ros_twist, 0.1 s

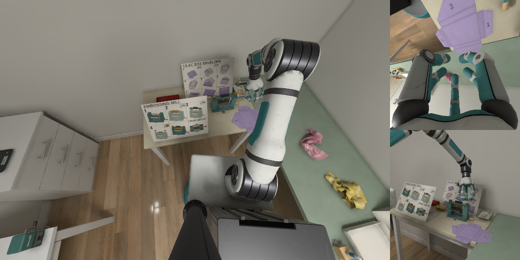R 609 -171 232, -23 -31 -92, 48 -86 17, 39, tips 0 -29 146, 26 -8 147, 16 22 147, -16 22 147, -26 -8 147. Base. Camera 6 190 921, 44 3 -90, 6 -100 0

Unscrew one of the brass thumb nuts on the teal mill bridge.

twist: {linear: {x: 0.115, y: 0.083, z: -0.019}, angular: {x: 0.11, y: -0.65, z: -1.36}}
gripper: {position: 0.040}
thumb: {thumb_x: 0.000, thumb_y: 0.000, thumb_z: 0.000}
index: {index_x: 0.000, index_y: 0.000, index_z: 0.000}
middle: {middle_x: 0.000, middle_y: 0.000, middle_z: 0.000}
ring: {ring_x: 0.000, ring_y: 0.000, ring_z: 0.000}
little: {little_x: 0.000, little_y: 0.000, little_z: 0.000}
cmd_vel: {linear: {x: 0.000, y: 0.000}, angular: {z: 0.00}}
